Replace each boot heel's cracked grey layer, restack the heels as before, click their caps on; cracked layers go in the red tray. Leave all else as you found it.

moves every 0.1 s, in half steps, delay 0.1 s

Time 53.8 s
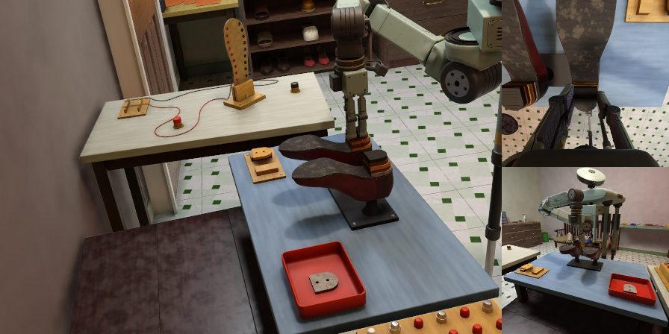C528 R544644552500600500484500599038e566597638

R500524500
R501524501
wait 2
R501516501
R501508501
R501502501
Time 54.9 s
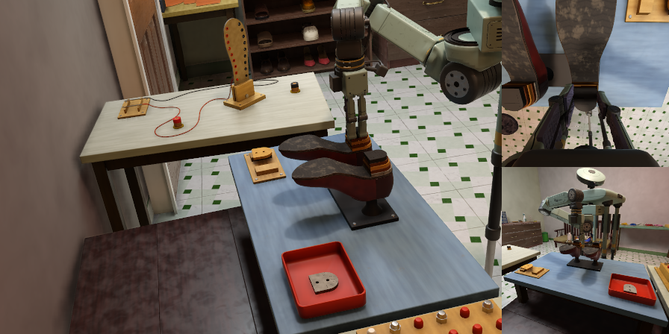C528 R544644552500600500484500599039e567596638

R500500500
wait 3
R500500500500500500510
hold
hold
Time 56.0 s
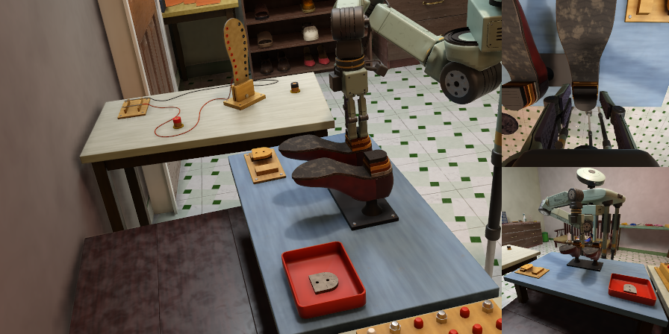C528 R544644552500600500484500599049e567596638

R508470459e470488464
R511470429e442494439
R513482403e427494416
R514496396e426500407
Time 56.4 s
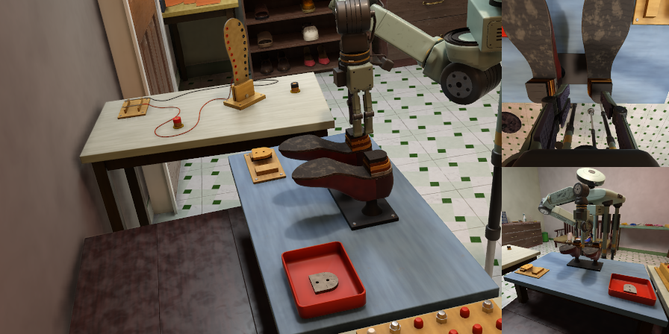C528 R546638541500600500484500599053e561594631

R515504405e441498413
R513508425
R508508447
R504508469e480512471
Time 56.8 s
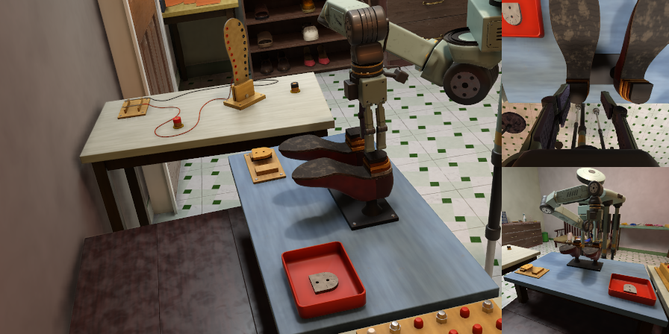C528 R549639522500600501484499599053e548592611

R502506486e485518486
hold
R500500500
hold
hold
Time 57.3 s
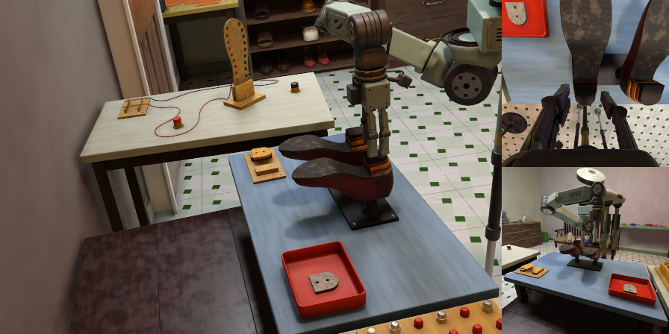C528 R549640520500600500484500599053e546595609

R500512500
R500522500
R499524501
R499518501
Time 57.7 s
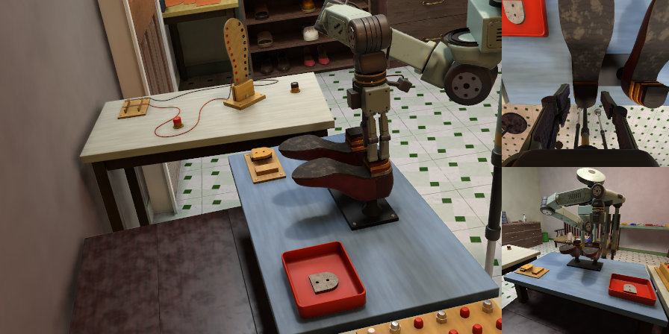C528 R549643520500600500484500599053e545596609

hold
hold
R501500499500500500460
R500500500500500500460
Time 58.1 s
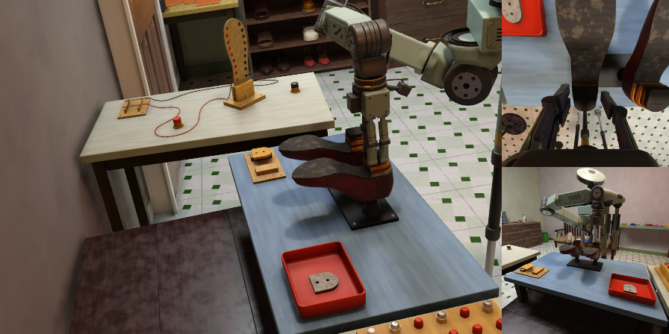C528 R549644520500600500484500599053e545597609

R500500500500500500460
R500500500500500500460
R500500500500500500460
R500500500500500500490
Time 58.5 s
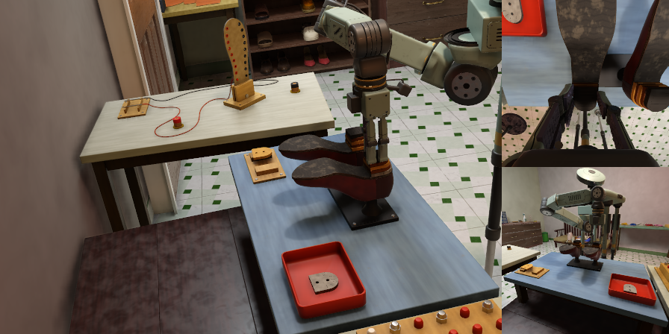C528 R549644520500600500484500599039e545597609

R500500500500500500490
R500500500500500500490
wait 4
R500494500
R500488500
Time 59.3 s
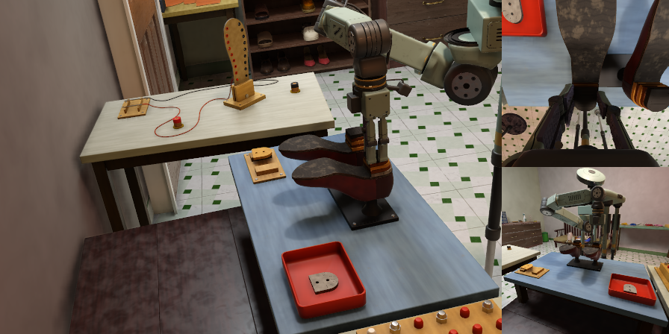C528 R549644520500600500484500599039e545597609

R500482500
R500484500
R499488501
R494486500
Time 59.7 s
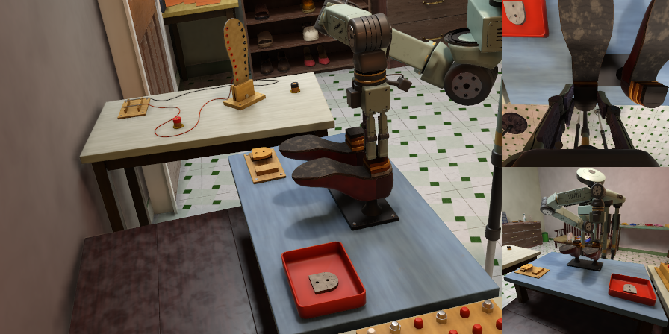C528 R549641520500600500484500599039e545595609

R481484496
R464482494
R436486490
R413492488
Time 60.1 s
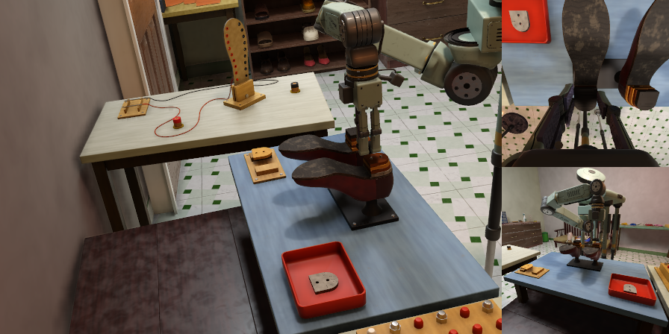C528 R541637519500600500484500599039e545595607

R405500485
R407508485
R430518487
R450528492
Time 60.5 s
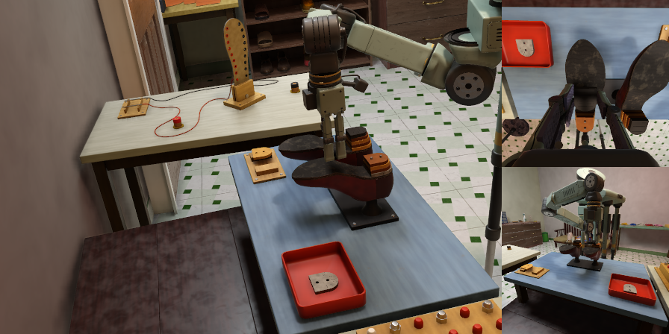C528 R524638516501600500485500599039e542598603

R474528495
R490520499
R497510500
R500504500500500500510
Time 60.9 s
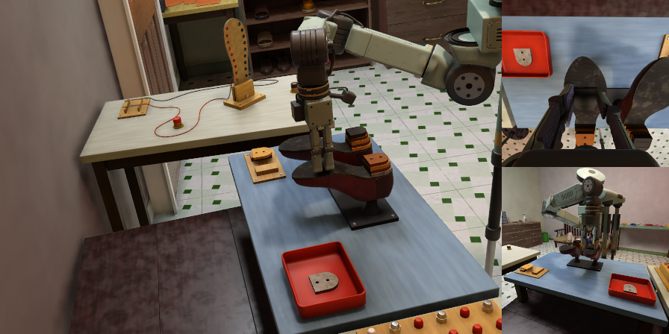C528 R519643515500600500484500599039e540601601

R500502500
hold
hold
hold
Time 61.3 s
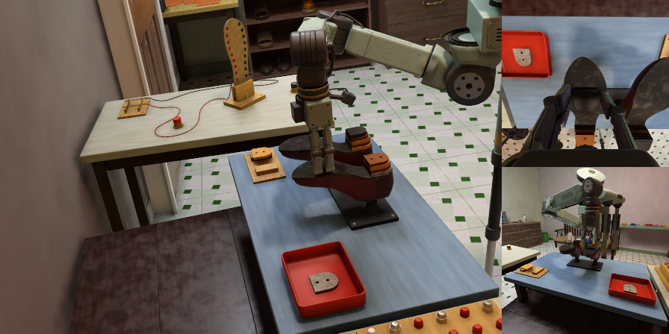C528 R519643515500600500484500599049e540601601

hold
R507484501
R521468503500500500519
R554468509
R585482514e521474528
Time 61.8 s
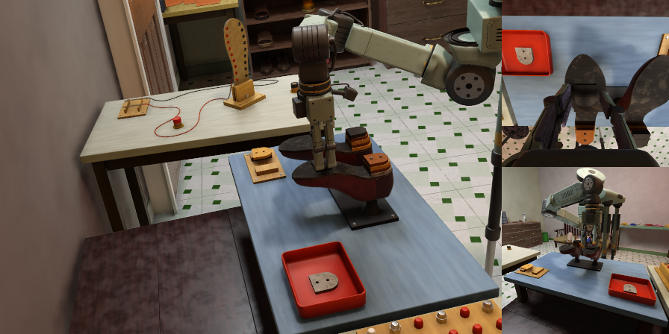C528 R521640516500600500484500599049e541599601

R604496514
R603508516
R583534514
R558554510
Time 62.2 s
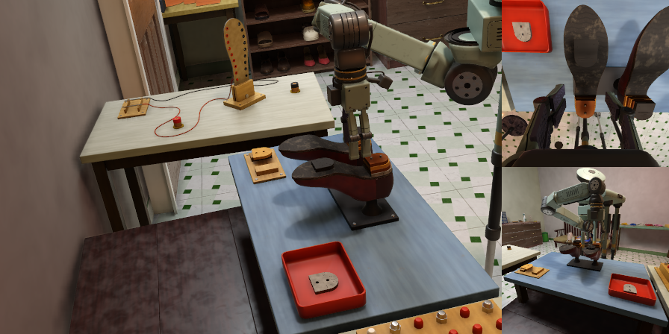C528 R543639519499600500484500599068e545595608

R531560504
R510550501
R501536499
R499524499
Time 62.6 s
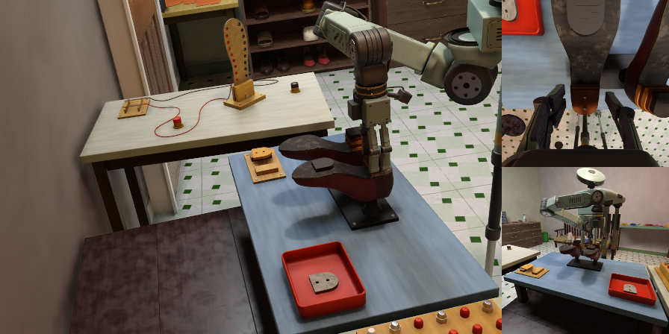C528 R549649520500600500484500599068e544599610

R500512500
hold
hold
R500500500500500500460
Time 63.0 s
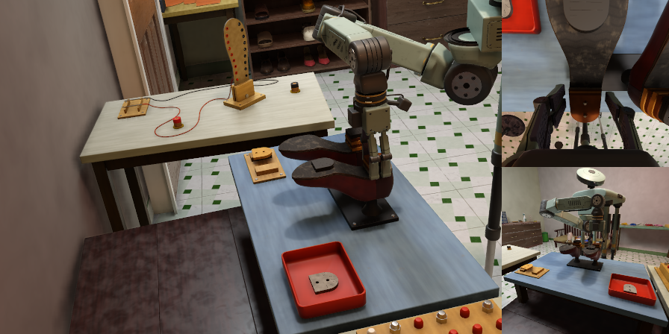C528 R549653520500600500484500599068e544600610

R500500500500500500460
R500500500500500500460
R500500500500500500460
R500500500500500500460
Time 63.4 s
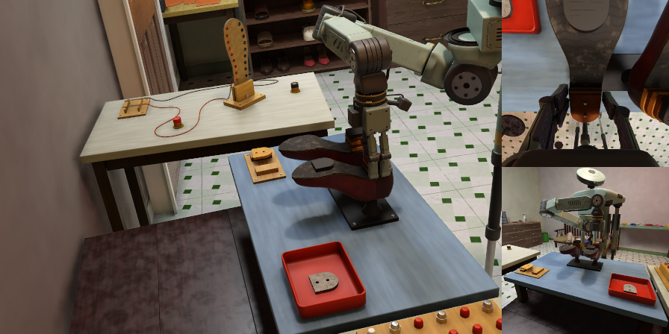C528 R549653520500600500484500599054e544600610

R500500500500500500490
R500500500500500500490
R500500500500500500490
hold
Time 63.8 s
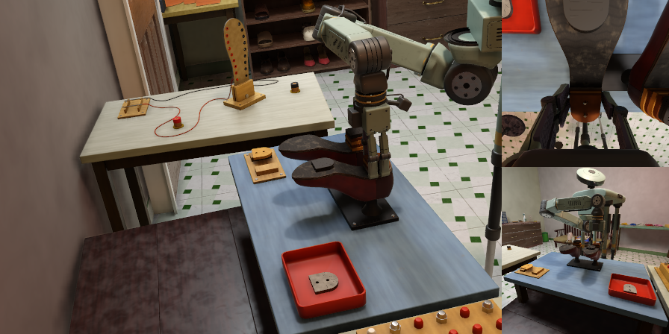C528 R549653520500600500484500599054e544600610

hold
R500486500
R500470500
R500458500
R499452499
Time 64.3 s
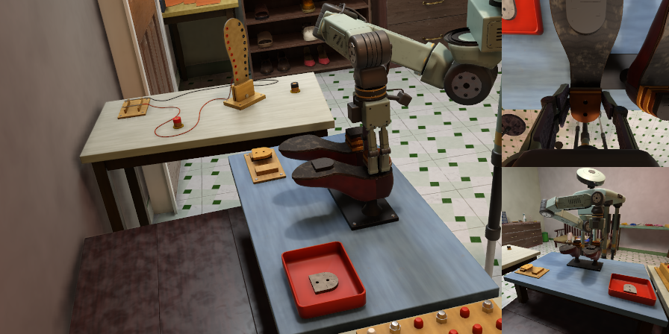C528 R549649520500600500484500599054e544599610

R492444488
R483444474
R467458450
R449476428
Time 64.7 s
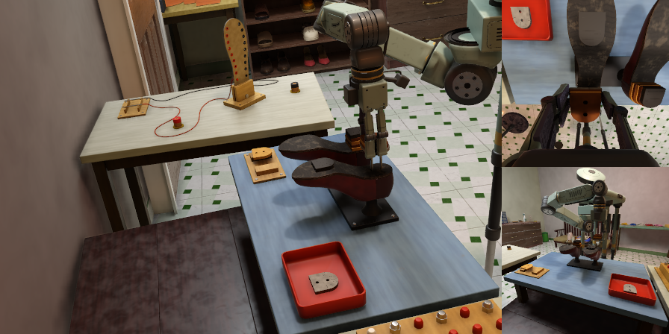C528 R546637516500600500484500599054e545595606

R440494417
R439504413
R439518413
R442532416
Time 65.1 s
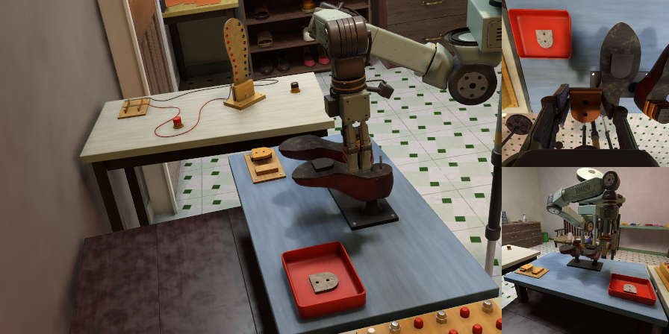C528 R534636499501600501484499599054e540593589

R445548421
R449562426
R452568431
R454570432
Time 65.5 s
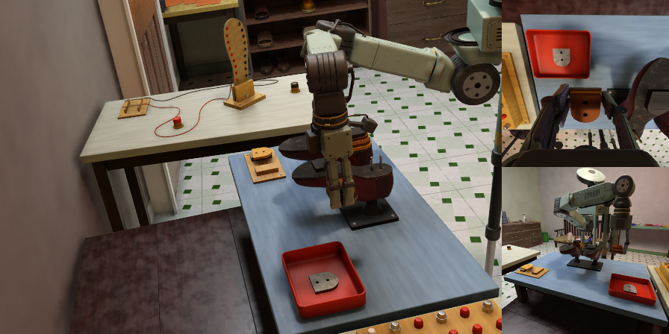C528 R523647483501600501485499599054e537599572

R452572434
R455570437
R464564448
R472558460
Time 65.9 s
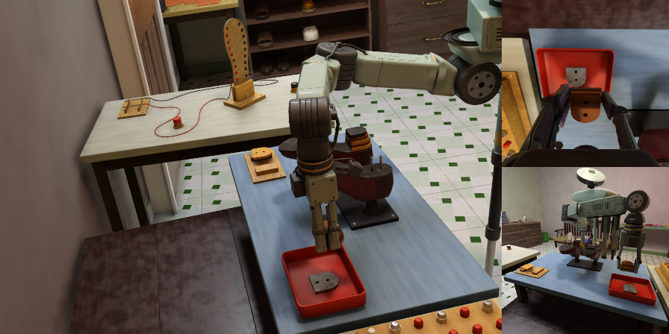C528 R513661469501600501485499599054e535608557

R481544474
R490532485
R497518494
R499506499
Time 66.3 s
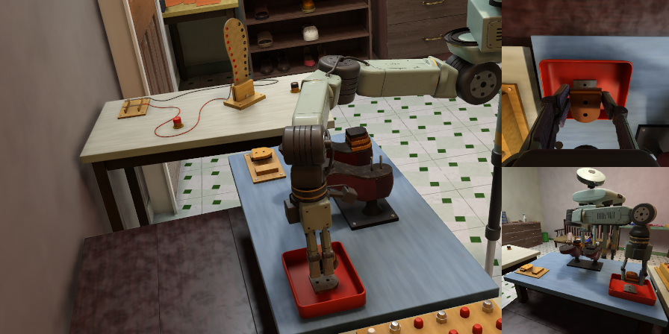C528 R510669464500600500484500599054e536614550

hold
hold
hold
R500514500
R500528500
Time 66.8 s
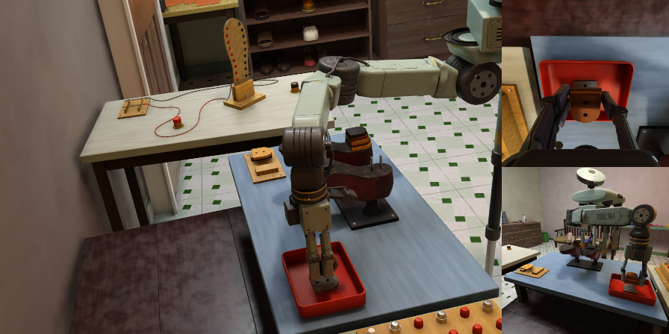C528 R510670464500600500484500599054e535614550

R499538499
R499538499
R501530499
R500520500
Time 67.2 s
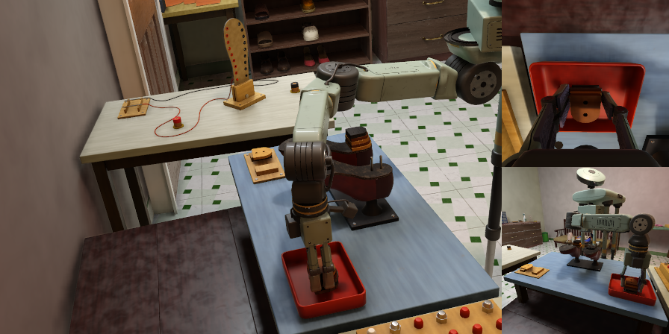C528 R510678464500600500484500599054e535617550

R500508500
R500502500500502500510
R500502500500500500507
R500502500500500500500
hold
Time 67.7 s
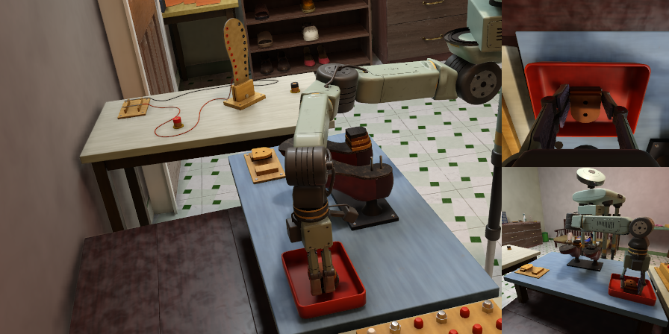C528 R510679464500600500485500599054e535619550

hold
hold
R500498500
R500490500
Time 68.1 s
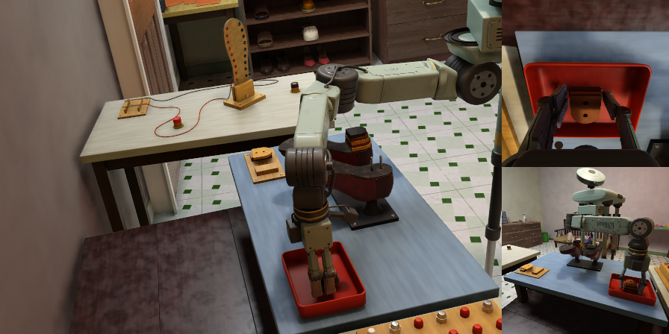C528 R510679464500600500485500599061e535619550

R500482500500500500460
R500486500500500500460
R500496500500500500460
R500500500500500500460
